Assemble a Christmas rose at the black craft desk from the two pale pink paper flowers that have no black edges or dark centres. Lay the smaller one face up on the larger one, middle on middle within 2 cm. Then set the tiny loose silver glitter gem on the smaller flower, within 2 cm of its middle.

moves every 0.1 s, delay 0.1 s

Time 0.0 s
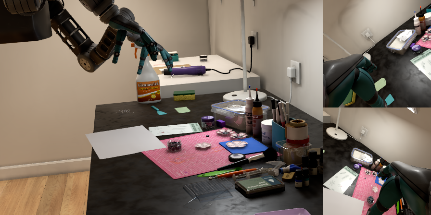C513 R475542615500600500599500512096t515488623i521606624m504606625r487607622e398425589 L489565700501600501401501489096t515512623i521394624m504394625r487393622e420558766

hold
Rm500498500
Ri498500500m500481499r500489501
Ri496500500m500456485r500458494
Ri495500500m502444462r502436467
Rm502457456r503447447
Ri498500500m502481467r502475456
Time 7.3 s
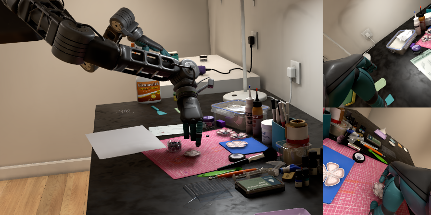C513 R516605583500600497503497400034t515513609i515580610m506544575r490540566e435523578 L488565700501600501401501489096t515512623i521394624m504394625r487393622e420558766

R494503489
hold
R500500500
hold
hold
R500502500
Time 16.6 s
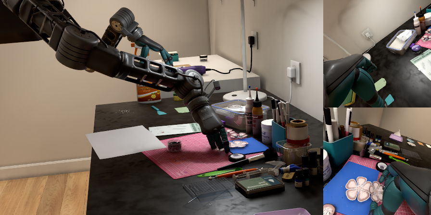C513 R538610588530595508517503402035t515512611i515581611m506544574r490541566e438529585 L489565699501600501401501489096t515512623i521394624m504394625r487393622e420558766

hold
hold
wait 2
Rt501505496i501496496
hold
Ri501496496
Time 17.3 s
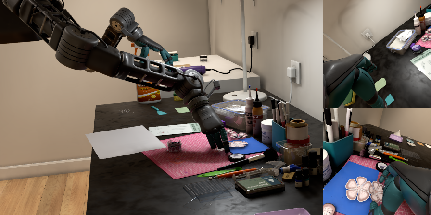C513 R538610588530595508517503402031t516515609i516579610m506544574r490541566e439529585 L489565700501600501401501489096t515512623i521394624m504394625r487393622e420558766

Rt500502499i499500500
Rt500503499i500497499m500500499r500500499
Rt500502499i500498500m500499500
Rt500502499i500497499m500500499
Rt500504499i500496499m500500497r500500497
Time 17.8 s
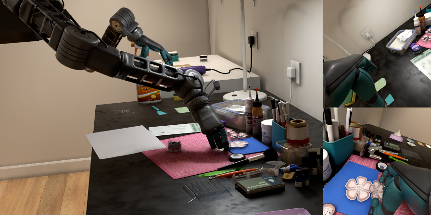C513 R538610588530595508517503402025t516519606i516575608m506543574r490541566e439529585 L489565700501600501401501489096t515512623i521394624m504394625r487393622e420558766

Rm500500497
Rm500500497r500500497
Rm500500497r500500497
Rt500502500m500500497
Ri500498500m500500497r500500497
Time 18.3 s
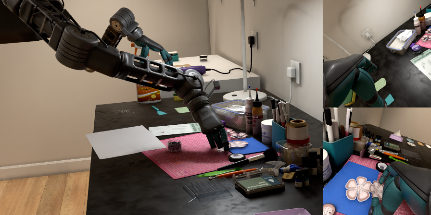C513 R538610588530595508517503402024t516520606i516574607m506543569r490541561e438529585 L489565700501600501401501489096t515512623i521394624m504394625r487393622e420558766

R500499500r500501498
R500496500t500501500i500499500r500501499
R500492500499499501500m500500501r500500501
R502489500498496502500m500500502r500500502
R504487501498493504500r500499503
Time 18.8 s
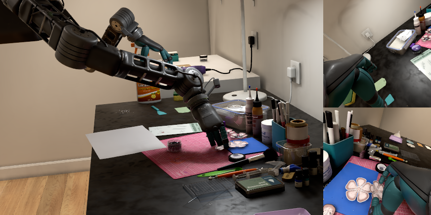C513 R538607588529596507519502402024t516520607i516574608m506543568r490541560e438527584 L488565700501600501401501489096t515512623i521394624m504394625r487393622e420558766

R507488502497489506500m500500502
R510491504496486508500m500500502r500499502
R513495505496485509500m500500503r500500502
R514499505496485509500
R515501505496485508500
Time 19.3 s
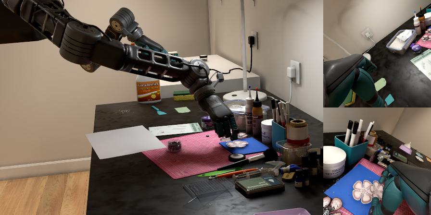C513 R543604590513599505542499409024t516520607i516574608m506543572r490540564e443525586 L489565700501600501401501489096t515512623i521394624m504394625r487393622e420558766

R514502505495485508500m500500501r500500501
R512503505495485509500
R509503503496487508500
R505502501498492504500
hold
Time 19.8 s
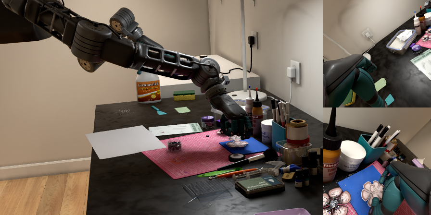C513 R548605592500600500562500422024t516520607i516574608m506543573r490541564e448525593 L489565700501600501401501489096t515512623i521394624m504394625r487393622e420558766

hold
Rm500500501r500500501
R500501500
R499505501
R499509502
R499511501
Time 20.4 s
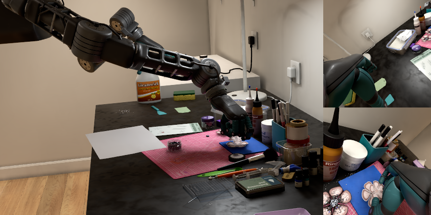C513 R548606592500600499562500422024t516520607i516574608m506543573r490540565e448526593 L489565700501600501401501489096t515512623i521394624m504394625r487393622e420558766

R500509501
R500505501
hold
hold
hold
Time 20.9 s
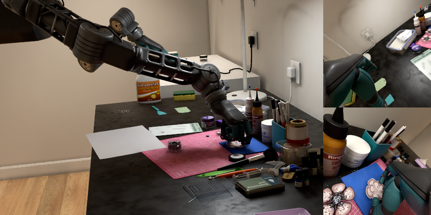C513 R548609592500600500562500422024t516520607i516574608m506543574r490541565e448527595 L489565700501600501401501489096t515512623i521394624m504394625r487393622e420558766

hold
hold
Rt500499500i500501500
Rt499497500i500503500
Rt498495501i499505501
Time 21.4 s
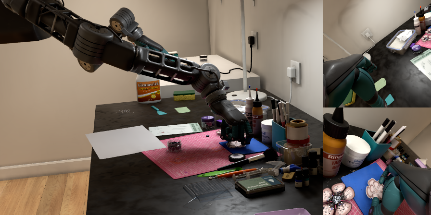C513 R548609592500600499562500422024t516520607i516574607m506543574r490541565e448527595 L489565700501600501401501489096t515512623i521394624m504394625r487393622e420558766

Rt499493504i499506504
Ri499505505
Rt501496504i499505505m500500501
Rt500497503r500500501
R498503500t501498502
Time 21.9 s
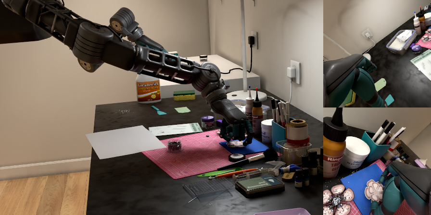C513 R548609592500600499562499422035t515512611i515582613m506543574r490541565e448527595 L489565699501600501401501489096t515512623i521394624m504394625r487393622e420558766

R500500500
Rt500501499i500499499
R500499500
R500495500i500499499
R500490500
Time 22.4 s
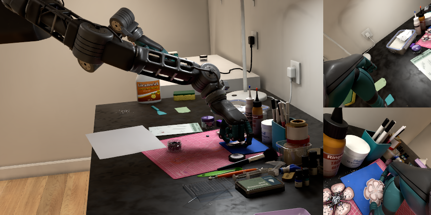C513 R548609592500600499562500422036t515512611i515582612m506543574r490541566e448527594 L488565700501600501401501489096t515512623i521394624m504394625r487393622e420558766

R500485500e500491492
R500482501
R500486500
R500494500
hold
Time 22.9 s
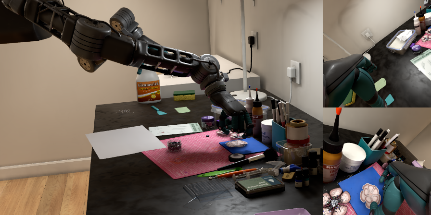C513 R548602592500600499562500422035t515512611i515582612m506543574r490541566e448524591 L489565699501600501401501489096t515512623i521394624m504394625r487393622e420558766

hold
R496499507500495500500t501502498i501497497
R491499515500489500500t502512495i502488495
R487500522500487500500i502488496
R485500526500487500500i501490498
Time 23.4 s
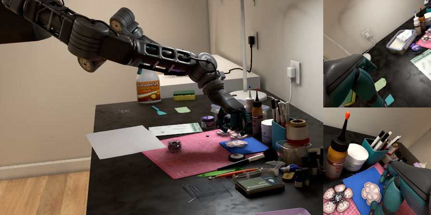C513 R545602596500600499570499428025t516518608i516575609m506543574r490541566e444523587 L489565700501600501401501489096t515512623i521394624m504394625r487393622e420558766

R484500529500486500500t501501499i501495500
R482501529500486500500t500499500i500497500
R482501530500487500500t500499500
R482501531501487500500t500503500i500499500
R483502530501487500500t500504500e494496493
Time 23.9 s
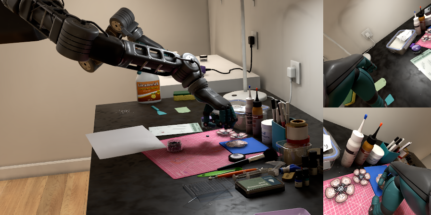C513 R536602611501600499585499447018t517523606i517567608m506543574r490541566e439523581 L488565700501600501401501489096t515512623i521394624m504394625r487393622e420558766

R484504528500487500500t500501500i500499500
R487510523500487500500t500502499i500496498m500500499r500500499
R490516517500488500500t501502500i500499500m500501500r500499500
R494517508500492500500t500503499i500497499m500500499r500500499
R498514503t501501501i500502501m500500501r500500501
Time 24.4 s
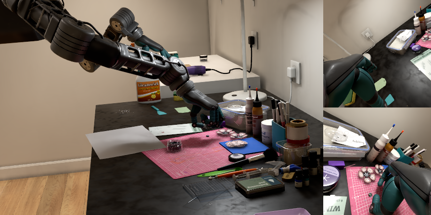C513 R529607623501600499595498467013t517527606i518565607m506544574r490540566e437524580 L488565700501600501401501489096t515512623i521394624m504394625r487393622e420558766

R500508500
hold
hold
Rr500500499
hold
R500502500
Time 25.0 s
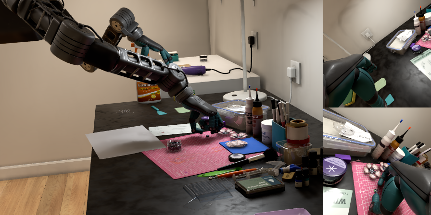C513 R528609623501600499595498469013t518527607i518567608m506543575r490540566e437524581 L489565700501600501401501489096t515512623i521394624m504394625r487393622e420558766

R500505500500501500500
R500506500
R500506500
R500506500501501500500
R500506500
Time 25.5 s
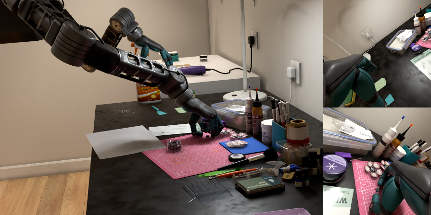C513 R529612623501600500594499467013t518527606i518566607m506543575r490540566e437526582 L489565699501600501401501489096t515512623i521394624m504394625r487393622e420558766

R500500500500500500500t499500500
hold
Ri499501501
R500500500
hold
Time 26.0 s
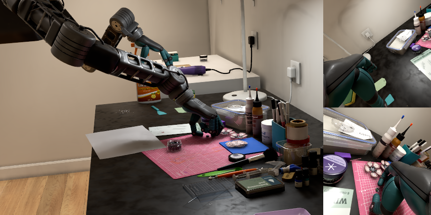C513 R529612623501600500594499467012t517527606i517566608m506543575r490540566e437526582 L489565700501600501401501489096t515512623i521394624m504394625r487393622e420558766

hold
hold
R497500501
R494500503
R491500504
R489500504
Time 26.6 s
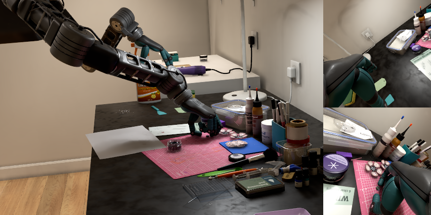C513 R527612624502600500594498467013t517527606i517567608m506543575r490540566e436526581 L489565700501600501401501489096t515512623i521394624m504394625r487393622e420558766

R486500505i500499499
R485500505
R486500505
R488500505
R490500504499500500500
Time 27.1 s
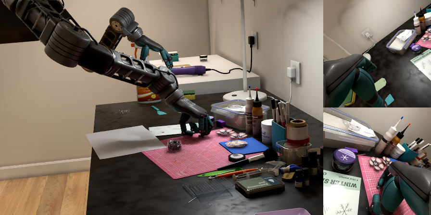C513 R519612626502600500594498467013t517527606i517567607m506543575r490540566e433525578 L489565700501600501401501489096t515512623i521394624m504394625r487393622e420558766

R493500503
R497500502500500500500
R499500500
R500500500
hold
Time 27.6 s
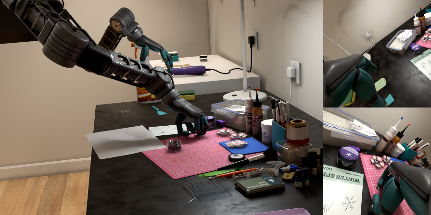C513 R517612627502600499594498467013t517527606i517567607m506543575r490540566e432525578 L489565700501600501401501489096t515512623i521394624m504394625r487393622e420558766

hold
hold
hold
R501499499500494500500
R501499499500487500500
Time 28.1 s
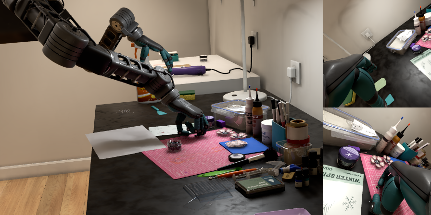C513 R518612627502600499595498470013t517527606i517567607m506543575r490540566e432525577 L489565700501600501401501489096t515512623i521394624m504394625r487393622e420558766

R502499498500485500500
R502499498500485500500
R502499499500484500500
R502499498501484500500
R501500498501485500500
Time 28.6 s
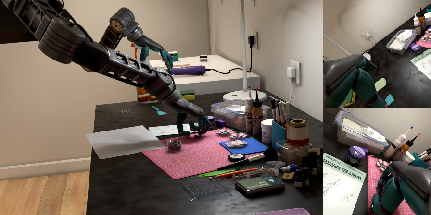C513 R519611626502600500600498498013t517527606i517567607m506543575r490540566e431521574 L489565700501600501401501489096t515512623i521394624m504394625r487393622e420558766

R501501499500486500500e500491496
R498501500500491500500
R495500499
R491501499
R489500499500500500500
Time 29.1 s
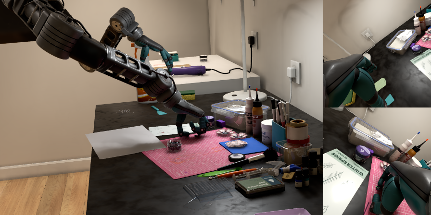C513 R517611626502600500599498512013t517527606i517567607m506543575r490540566e430519573 L488565700501600501401501489096t515512623i521394624m504394625r487393622e420558766

R487500499
R486500498
R486501499
R488500499
R491500499
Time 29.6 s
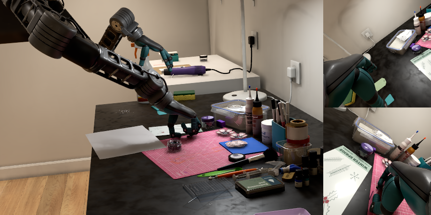C513 R510611625502600500599498512013t517527606i517567607m506543575r490540566e426517570 L489565700501600501401501489096t515512623i521394624m504394625r487393622e420558766

R493500500
hold
hold
hold
R502500499500504500500
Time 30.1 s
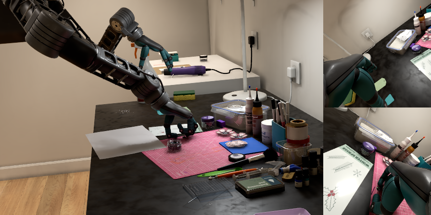C513 R508611625502600500599498512013t517527606i517567607m506543575r490540566e425517569 L489565700501600501401501489096t515512623i521394624m504394625r487393622e420558766

R503500498500507500500
R499500499500506500500
R494500500
R490500499
R488500499
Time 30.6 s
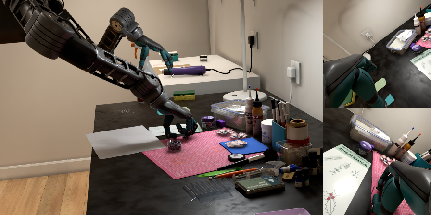C513 R507611624502600500600498504013t517527606i517567607m506543575r490540566e424517569 L488565700501600501401501489096t515512623i521394624m504394625r487393622e420558766

R487500500
R486500500
R489500499
R492500499500501500500
R497500501500507500500
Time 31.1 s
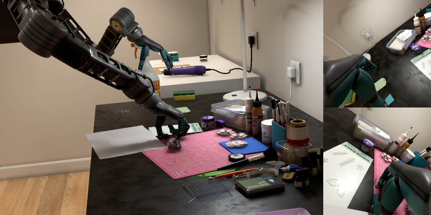C513 R501611624502600500600498504013t517527606i517567607m506543575r490540566e421516567 L488565699501600501401501489096t515512623i521394624m504394625r487393622e420558766

R501499502500514500500
R503499502500518500500
R501500501500519500500e508508507
R500500501500519500500
R500500502500519500500
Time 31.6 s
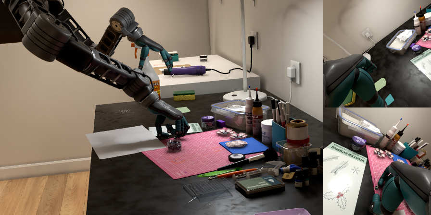C513 R501611625502600500596498474013t517527606i517567607m506543575r490540566e423520570 L489565700501600501401501489096t515512623i521394624m504394625r487393622e420558766

R499501502499519501500
R500500501499519501500
R500500501500518500500
R500500501500518500500
R500500501499519500500
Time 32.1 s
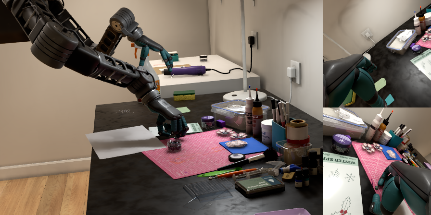C513 R501611625501600500582499443013t517527606i517567607m506543575r490540566e426526574 L488565700501600501401501489096t515512623i521394624m504394625r487393622e420558766

R500500502499519500500
R501500502500518500500
R501500501500518500500e510509512
R501500501499519500500
R501500502499519500500
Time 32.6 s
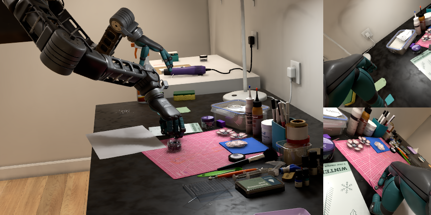C513 R501611626501600499558498418013t517527606i517567607m506543575r490540566e431532581 L488565699501600501401501489096t515512623i521394624m504394625r487393622e420558766

R500500502500518500500
R500501501500517501500
R501500500500511500500
R500500501500504500500
hold
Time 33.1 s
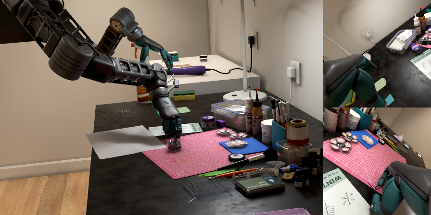C513 R502611626501600499537499407013t517527606i517567607m506543575r490540566e433535586 L489565700501600501401501489096t515512623i521394624m504394625r487393622e420558766

hold
R502500499497500499500t501505500i501496500
R503501498495500498500t501504499i501496499m500500499
R503501498494500498500t500504500i500496500
R503501498495500498500t500504498i500496498r500500499
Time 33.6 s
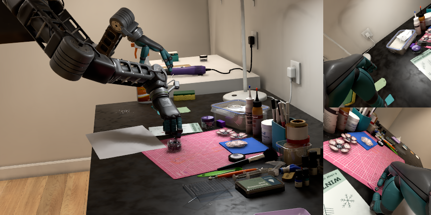C513 R502611625503600493537493407007t517531606i518563607m506543574r490540566e434536587 L489565700501600501401501489096t515512623i521394624m504394625r487393622e420558766

R502501499497500499500t500501500i500499501r500500501
Rt501502499i501496499r500500499
Rt500499501i500501501m500500501r500500501
Rt500499501
hold
R500501500
R500503500
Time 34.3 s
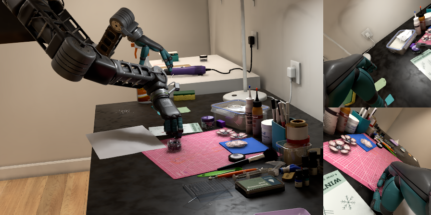C513 R503612625504599490537490408005t518532606i518562607m506543574r490540566e435537588 L489565700501600501401501489096t515512623i521394624m504394625r487393622e420558766

R500505500
R500500500
hold
hold
hold
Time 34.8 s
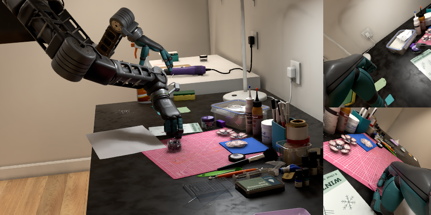C513 R503612625504599491537490408006t517532606i518562607m506543574r490540566e435537588 L489565700501600501401501489096t515512623i521394624m504394625r487393622e420558766

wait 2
Ri500499500
Rt500505500i500496500
hold
Ri500495500
Rt500497500i500495500
hold
R500501499i500495501
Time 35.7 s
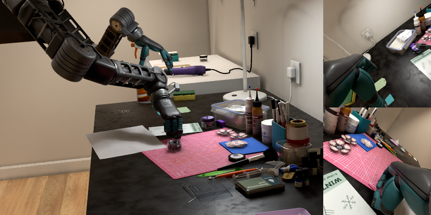C513 R503612625504599490537490408001t517534607i519556608m506543574r490540566e435537588 L489565699501600501401501489096t515512623i521394624m504394625r487393622e420558766

Ri500495500
Rt500501500i500499500
Rt501506497i501496497m500500498r500500498
Rt501510496i501494496m500500497r500500497
R500502501t501505498i501496498
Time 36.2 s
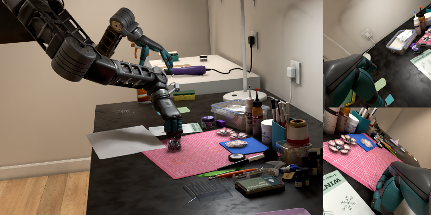C513 R503612625504599491537490408000t518534606i519553607m506543573r490540565e434537588 L489565700501600501401501489096t515512623i521394624m504394625r487393622e420558766

Rt500503499i500497499m500500497r500500497
Rm500500497
Rr500501498
R499501500
hold
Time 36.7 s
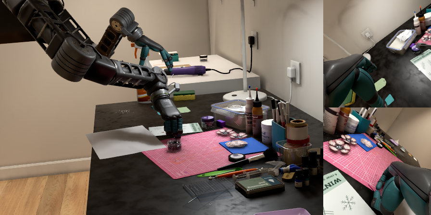C513 R503612625504599491537490408000t518535606i519553607m507543569r490541561e434537588 L489565700501600501401501489096t515512623i521394624m504394625r487393622e420558766

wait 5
Rm500501499r500500499
R500501500m500501498
R500499500m500500497r500501498
R500497500t500502499i501498499m500500498
R500490500r500500499
R503484498t500501500i500499499m500500501
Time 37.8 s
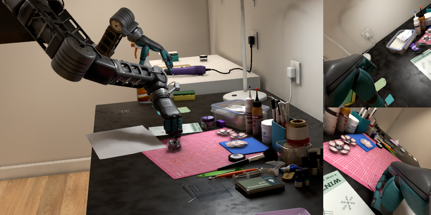C513 R503610625504599491537490408000t518535606i519553608m507544566r490542559e434537588 L488565700501600501401501489096t515512623i521394624m504394625r487393622e420558766

R512481491500499500500t500502500i500498499r500499501
R522483483500498500500m500500502
R530489477501496500500r500500502
R534496474501494501500t500501499
R536499473501494501500m500500501r500500501
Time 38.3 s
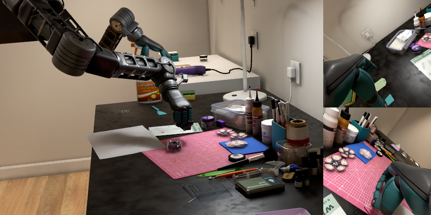C513 R515604616503600491542491410000t518535607i519553608m507544568r490541561e436532585 L489565700501600501401501489096t515512623i521394624m504394625r487393622e420558766

R536500473502494500500m500500501
R536499473502494500500e509491501
R535499472502493500500m500500501r500500501
R536499472501493500500
R535500473501494500500
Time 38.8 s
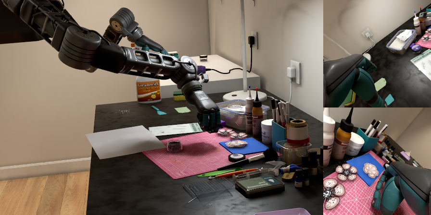C513 R534603602503600494552494415000t518535606i519553607m507544569r490541562e441529587 L489565699501600501401501489096t515512623i521394624m504394625r487393622e420558766

R534501475502494500500
R531502477502494500500
R522507483501496500500
R512511490500498500500
R505509497
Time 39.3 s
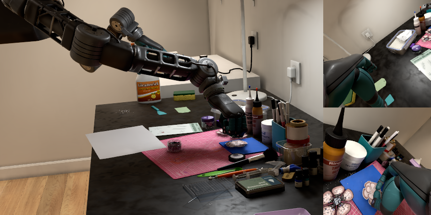C513 R548606592502600497559496419000t518535606i519553607m507544569r490541562e447529594 L489565700501600501401501489096t515512623i521394624m504394625r487393622e420558766

hold
hold
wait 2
R499502499
R500504498
R500505498
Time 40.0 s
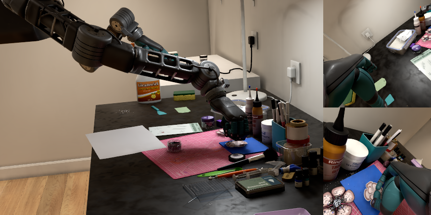C513 R548607592502600497559496420000t518535606i519553607m507544569r490541562e448529595 L489565700501600501401501489096t515512623i521394624m504394625r487393622e420558766

R500505500
R500505501500499500500
R499505501
R499505501
R500500500
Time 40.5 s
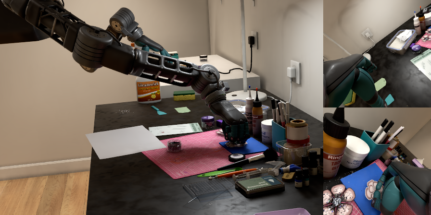C513 R548609592502600497560496420000t518535606i519553607m507544569r490541562e448530596 L489565699501600501401501489096t515512623i521394624m504394625r487393622e420558766

hold
R500499500
hold
hold
hold
